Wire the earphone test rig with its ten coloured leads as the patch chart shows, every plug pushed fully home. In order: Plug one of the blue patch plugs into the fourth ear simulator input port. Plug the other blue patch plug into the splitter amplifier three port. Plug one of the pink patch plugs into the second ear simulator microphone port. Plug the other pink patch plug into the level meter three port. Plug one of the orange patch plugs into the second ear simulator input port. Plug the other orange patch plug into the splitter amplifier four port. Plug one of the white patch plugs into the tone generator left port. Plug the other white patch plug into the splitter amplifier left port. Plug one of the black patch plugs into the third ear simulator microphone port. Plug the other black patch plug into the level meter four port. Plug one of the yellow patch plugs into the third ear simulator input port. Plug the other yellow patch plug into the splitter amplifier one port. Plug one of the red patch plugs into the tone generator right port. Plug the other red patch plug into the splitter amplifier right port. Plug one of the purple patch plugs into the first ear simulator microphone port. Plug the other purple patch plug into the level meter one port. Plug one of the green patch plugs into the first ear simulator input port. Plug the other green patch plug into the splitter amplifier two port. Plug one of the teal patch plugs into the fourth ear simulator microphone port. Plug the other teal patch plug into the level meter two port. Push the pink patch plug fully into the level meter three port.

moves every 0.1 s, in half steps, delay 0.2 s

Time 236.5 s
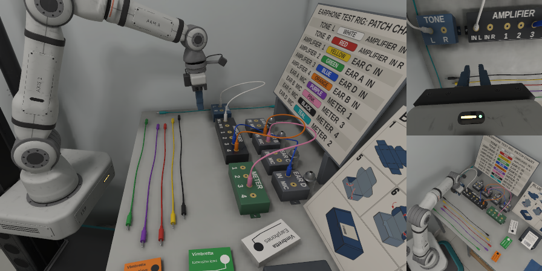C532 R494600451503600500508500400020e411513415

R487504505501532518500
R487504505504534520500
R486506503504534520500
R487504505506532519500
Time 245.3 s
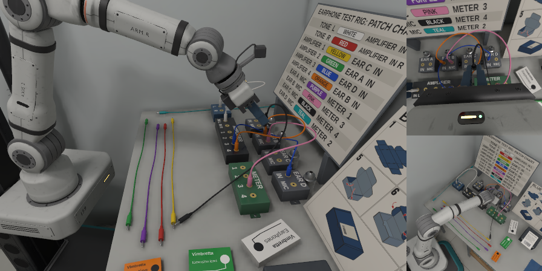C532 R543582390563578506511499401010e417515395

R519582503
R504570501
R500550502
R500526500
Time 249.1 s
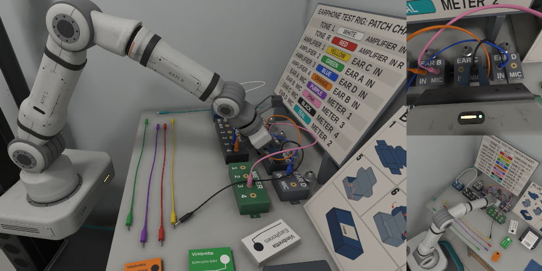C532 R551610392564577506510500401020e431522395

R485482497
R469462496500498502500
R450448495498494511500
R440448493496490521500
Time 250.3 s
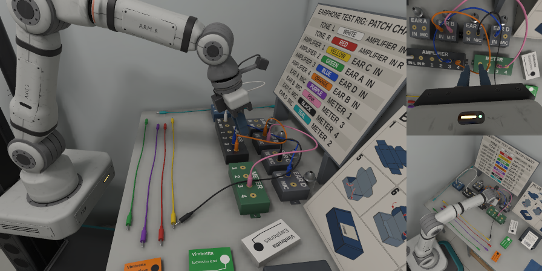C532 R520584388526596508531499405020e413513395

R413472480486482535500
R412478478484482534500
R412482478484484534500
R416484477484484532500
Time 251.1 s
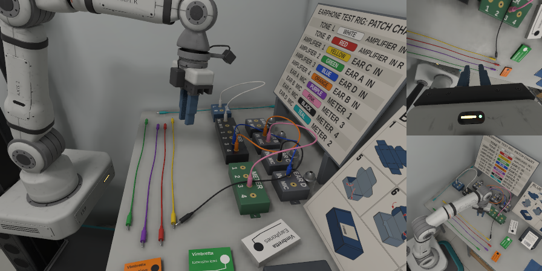C532 R485575379480597487554500416020e405510397

R509532484479484528500
R528542487477484529500
R547554489477484527500
R559558491476482525500
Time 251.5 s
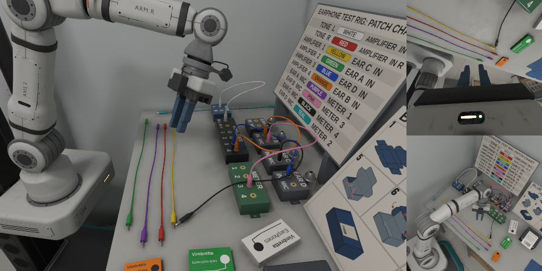C532 R484580376462587468564500423020e417515398

R561558490478484524500
R559556491477486521500
R546544493483488515500
R530528496488490510500
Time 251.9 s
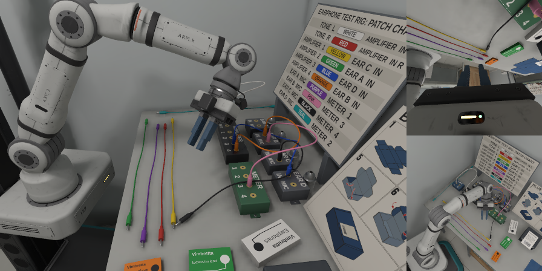C532 R495591374453574452572500430020e432523400

R514514497
R506506499
hold
hold
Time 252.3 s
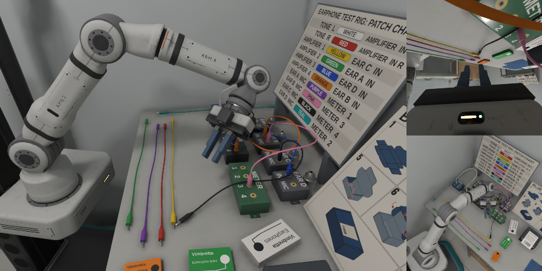C532 R502599373451564442576500435020e443531403

hold
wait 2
R493508485500506500500
R485520466502510498500
R478532447505516495500
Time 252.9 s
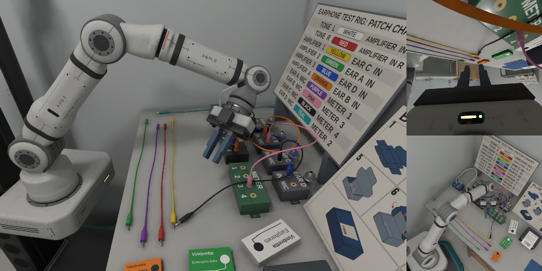C532 R502599373451565442576500435020e443531402

R474538438507520495500
R473544432507520495500
R471546432505518493500
R465546445503514495500
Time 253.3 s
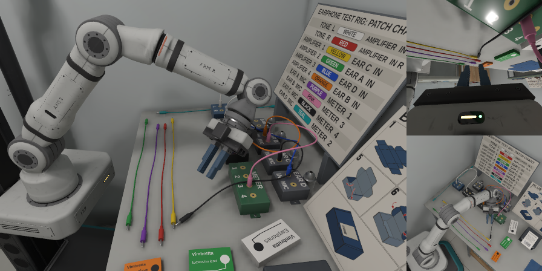C532 R498605363446568449569500427020e443531396

R464544458502508498500
R470540471
R476532480
R484526489
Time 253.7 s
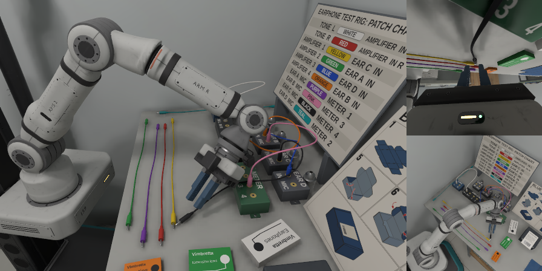C532 R490616350444571457560500420020e441531388

R491520494
R497512496
hold
R500502500500500500480
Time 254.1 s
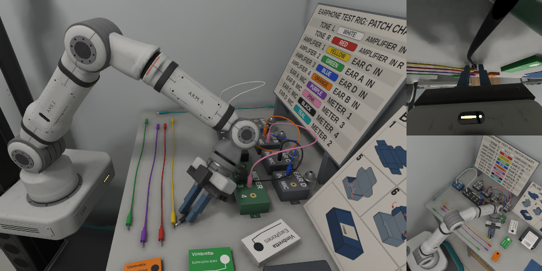C532 R488621347444571457561500420020e442531387

hold
hold
hold
hold
hold
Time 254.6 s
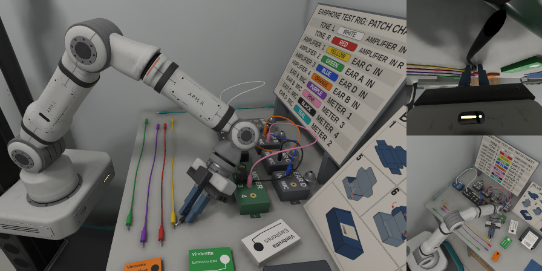C532 R488621347444571457561500420012e442532387

hold
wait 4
R502486502505502495500
R507468503508502490500
R511456502513504481500
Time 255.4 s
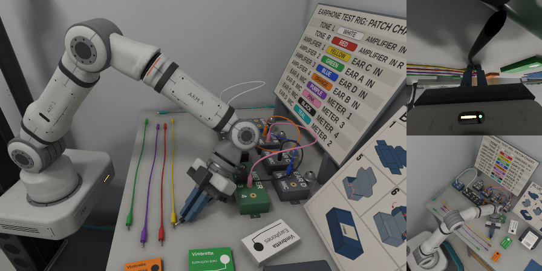C532 R488621347444571457561500420010e442532387

R511460504518506474500
R513464504519508472500
R513466504519508472500
R519470505519508470500
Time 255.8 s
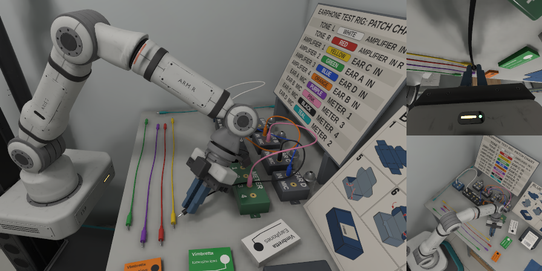C532 R490613348454583467558500418010e433525386

R521474504521508470500
R525478505521506470500
R528480507518506468500
R530480509516508468500
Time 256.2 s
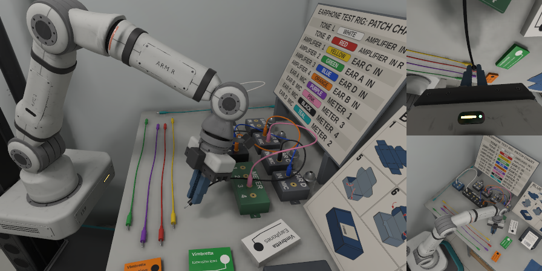C532 R494607349470593481553500415010e427521384

R532480508516508468500
R534482508518508468500
R532482508518508468500
R532482506516506468500
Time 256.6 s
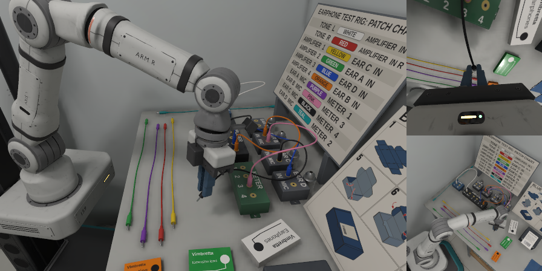C532 R500603350491600495548500412010e421518383

R532482508514506467500
R532482508514508467500
R532482508516508466500
R532482508514506467500
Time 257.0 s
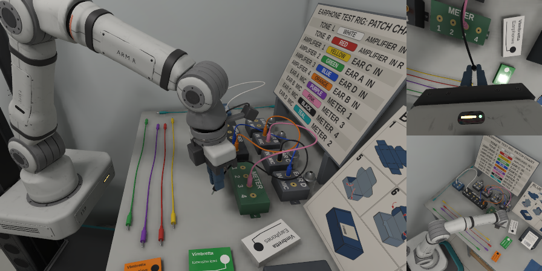C532 R508599352518598508543500410010e414515383

R532482508514506467500
R532486508514508467500
R532490506514508467500
R530498509512506467500
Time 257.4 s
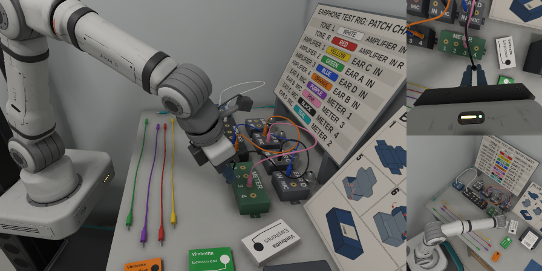C532 R515595354542589517538500407010e410513383

R528506509510506468500
R528522509507506474500
R530532509505504483500
R530536511
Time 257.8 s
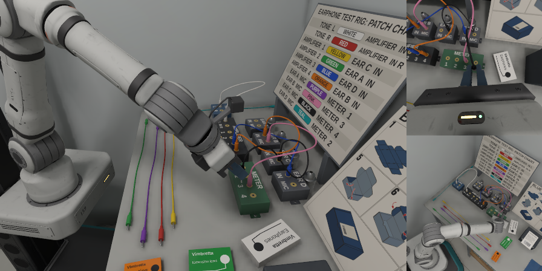C532 R522595356562575521533500405010e409513382

R526530509502500498500
R515516505
hold
hold
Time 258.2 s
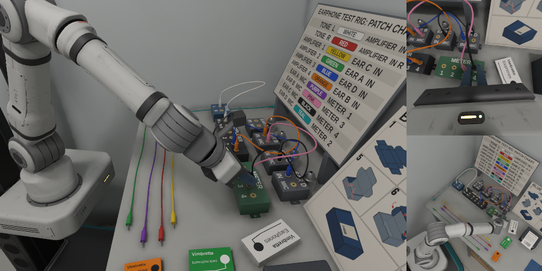C532 R527602358566572522532500405010e415516381

hold
hold
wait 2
R500508498
R499516496
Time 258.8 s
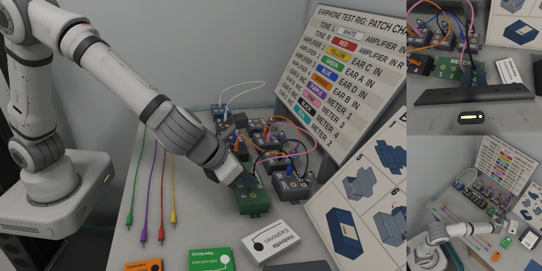C532 R528602358566571522532500405010e415516381

R499518496
R500514498
R500514500
R500516500
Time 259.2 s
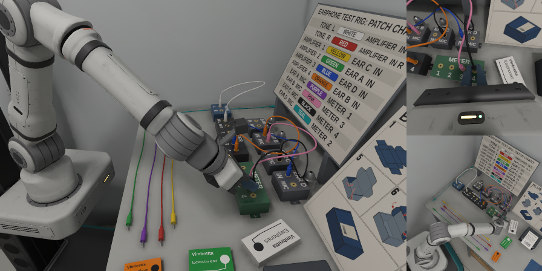C532 R528606357566571522532500405010e416516380

R500510500
hold
hold
R502510500
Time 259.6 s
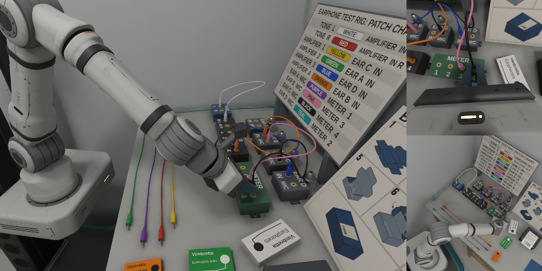C532 R527607357567571522532500405010e417517379

R502518500
R502522500
R500524500
R500532500
R500538500
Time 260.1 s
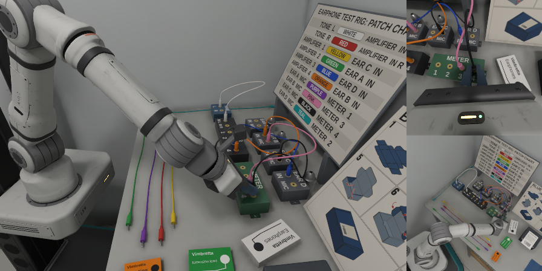C532 R528608357568570522532500405010e417517379

hold
hold
hold
R500516500
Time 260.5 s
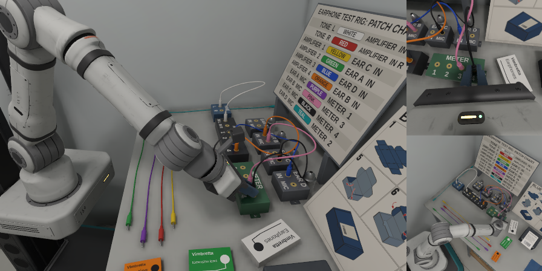C532 R528609357569569522531499405011e418517378

R500504500
R498500500
R498500500500500502510
R498500500500500500506
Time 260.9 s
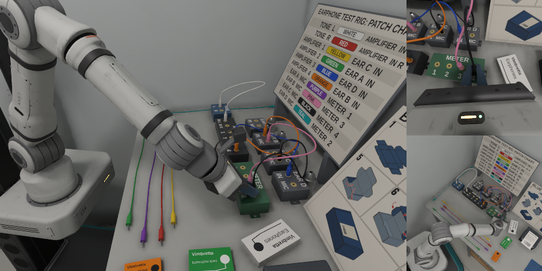C532 R528609357567571522531500405010e417517379

hold
hold
hold
hold
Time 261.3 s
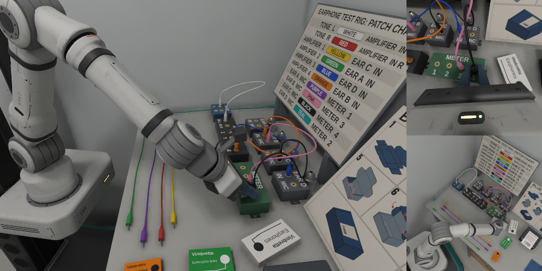C532 R528609357567571522531500405016e417517379

R500496500
hold
R500496500
hold
R500498500500500500484
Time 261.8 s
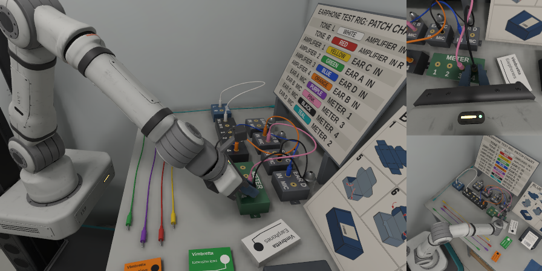C532 R528609357567571522532500405016e417517379

R500500500
hold
hold
hold
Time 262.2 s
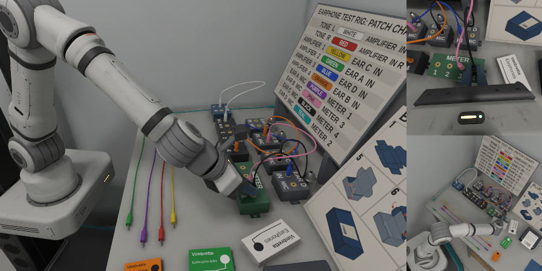C532 R528609357567571522532500405011e417517379

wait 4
R500506500
R500514500
R500520500
R500526500
R500532500
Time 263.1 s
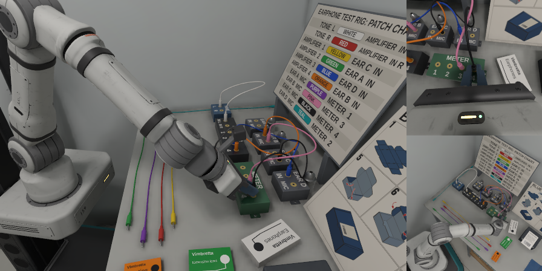C532 R528609357568570522532499405010e417517379

R500534500
R500526500
hold
hold
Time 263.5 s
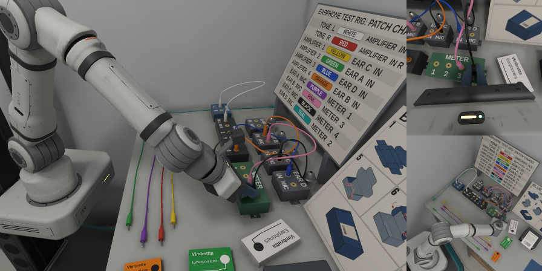C532 R528610357569569522532499405010e418518378

R500514500
R500504500
R498502500
R498502500498500502510
hold
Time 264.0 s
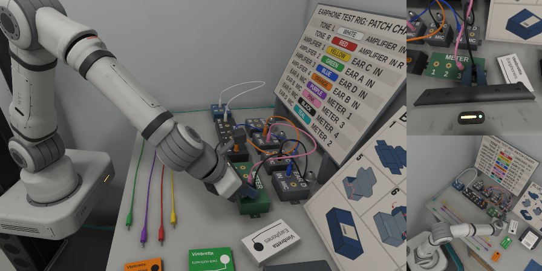C532 R528610357567571522531500405010e418518379

hold
hold
hold
hold
R485484495499498504500
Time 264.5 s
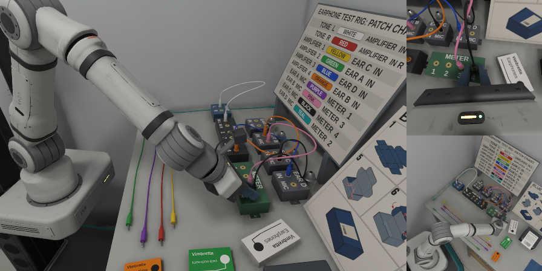C532 R528611357567571522531499405020e418518379

R470468489498494509500
R468468492495486515500
R473482495490478524500
R473494497487476529500
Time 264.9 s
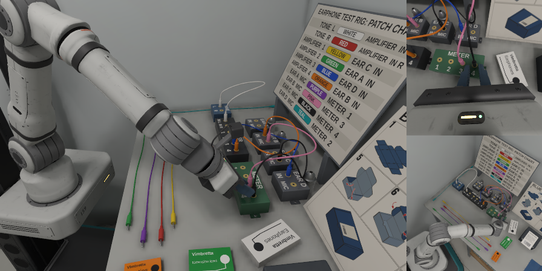C532 R523606356563574523535500406020e415516379

R471496499487476529500
R471498499485476527500
R471500499484476525500
R470500502482476526500
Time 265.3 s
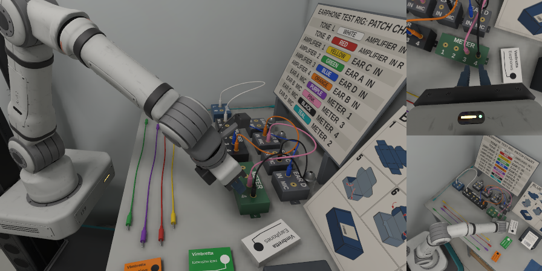C532 R517604355540588524553500415020e416517379

R470502504482476524500
R470502504480476524500
R470500502480474522500
R470500502478474522500
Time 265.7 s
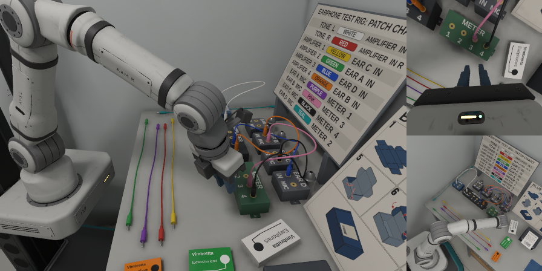C532 R511605356522596519566500425020e418517380

R470502502477476521500
R470500504477476519500
R470500504477476519500
R470500504475476517500
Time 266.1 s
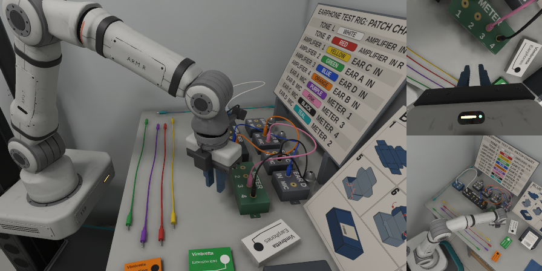C532 R504605356503600502580499441020e419517384

R472502503473476517500
R470500504472476515500
R470502504472476513500
R471500506472476511500
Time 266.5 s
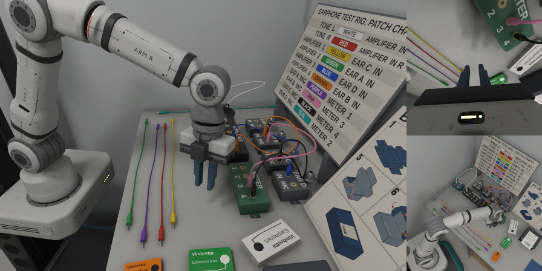C532 R498605357492598482590500456020e417515389

R472500505472474511500
R472502505471474509500
R471502506471476508500
R471502508471476508500
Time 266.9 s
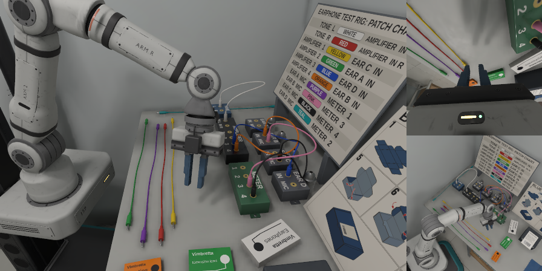C532 R491605358490591460597499474020e413513394

R473500509471476506500
R473502509470476504500
R473502509470476502500
R476502511472476501500
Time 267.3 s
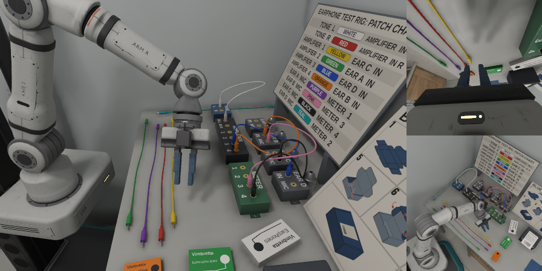C532 R486606360495581442600499490020e409511397

R478502512474478501500
R481502510480484500500
R487502507486490499500
R494500503494494499500
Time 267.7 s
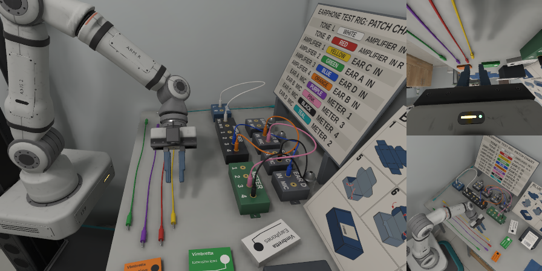C532 R481606362506567426600500508020e403510401

R498500502498498500500
R500500500
hold
hold
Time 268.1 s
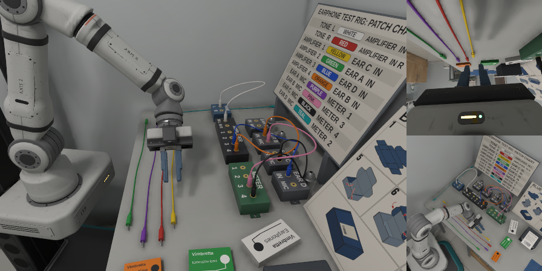C532 R480606362509564424599500511020e403509402

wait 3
R499514484
R498530468
R501542453
R505546448500498500500
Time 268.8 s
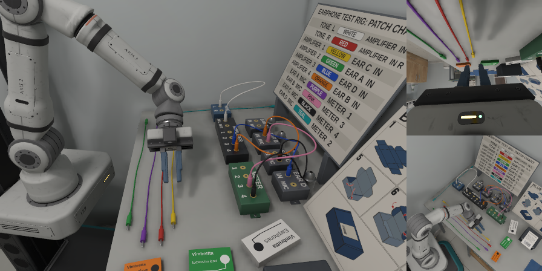C532 R480609360508564424599500511020e405510401

R503542451
R503534463
R502526477
R502522487
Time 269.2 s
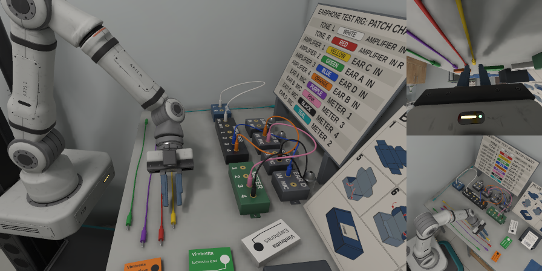C532 R480617351509564424599500512020e410512398

R501512494
R500506498
R500506498500500500480
hold
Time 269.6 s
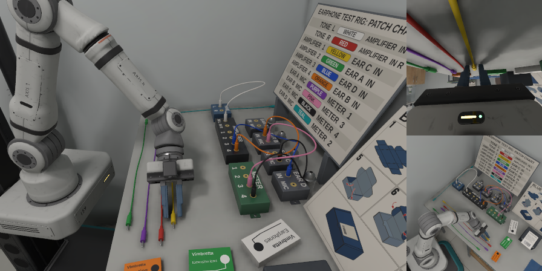C532 R481621348509564424599500512020e414513397

hold
hold
hold
hold
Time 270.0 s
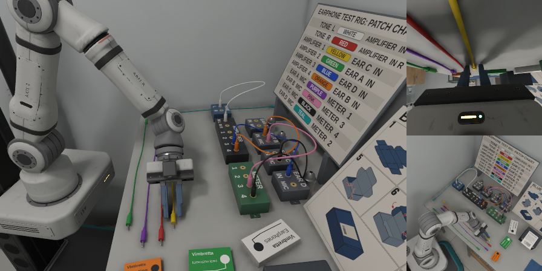C532 R481621348509564423599499512020e414513397

hold
R500506498
hold
hold
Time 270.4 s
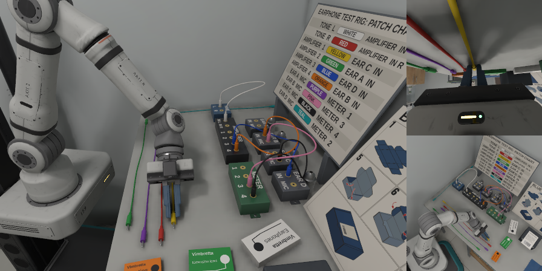C532 R481621348509564423599499512010e414513397

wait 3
R502486502506504501500
R507466507513510502500
R508450511519516503500
R511448514525522501500
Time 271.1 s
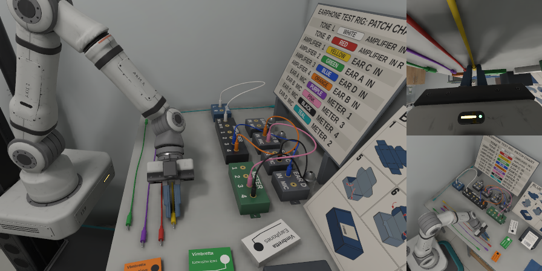C532 R481619348508566425600500510010e411512397

R515454517528524499500
R519460523530526498500
R523464526530526496500
R528468529528526497500
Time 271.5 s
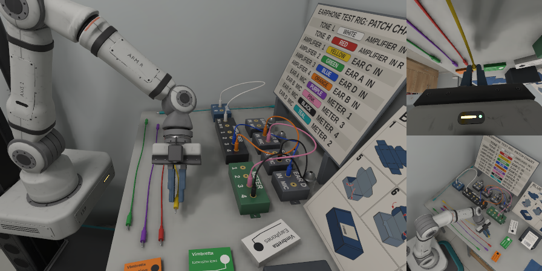C532 R484609351496579438600499493010e408511396

R529472533528526495500
R529474533529524492500
R529472533529524491500
R531472535529526491500
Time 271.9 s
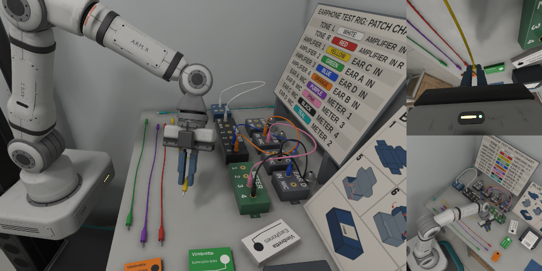C532 R489602357489589455597500476010e411512395

R531474535526526489500
R529474533526526487500
R529474535526526485500
R531474535526524485500
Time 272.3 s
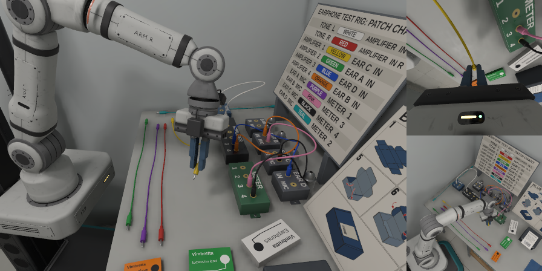C532 R496597365489597477591500458010e413513393

R531474533525524483500
R529472533523526481500
R529472535523526481500
R531472535523524481500
